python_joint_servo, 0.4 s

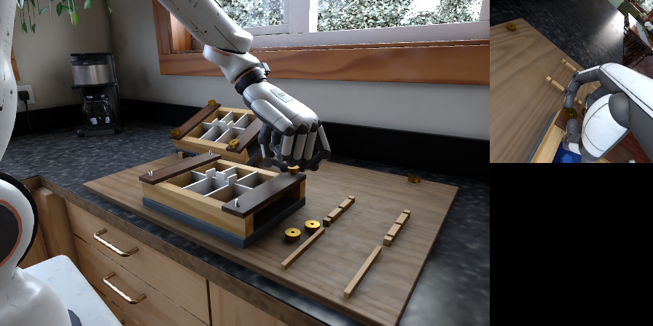R joints -15 13 109 -63 78 91, 581 -2 87, 1 0 -100, 20 -98 0, 4, tips 18 48 153, 39 83 155, 9 64 89, -14 61 80, -31 59 72. Torso joints 520. Base. Camera 76 -391 334, 65 68 -33, 72 -70 -3
arm.servo_j([-0.255, 0.221, 1.905, -1.101, 1.365, 1.593])
arm.gripper.move(0.004)
arm.move_thumb(0.018, 0.048, 0.153)
arm.move_index(0.039, 0.083, 0.155)
arm.move_middle(0.009, 0.064, 0.089)
arm.move_ring(-0.014, 0.061, 0.080)
arm.move_little(-0.031, 0.059, 0.072)
torso.move(0.520)
base.move(0.000, 0.000, 0.000)

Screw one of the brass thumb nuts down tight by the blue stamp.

arm.servo_j([-0.204, 0.512, 1.488, -1.085, 2.016, 1.821])
arm.gripper.move(0.000)
arm.move_thumb(0.031, 0.068, 0.144)
arm.move_index(0.030, 0.065, 0.144)
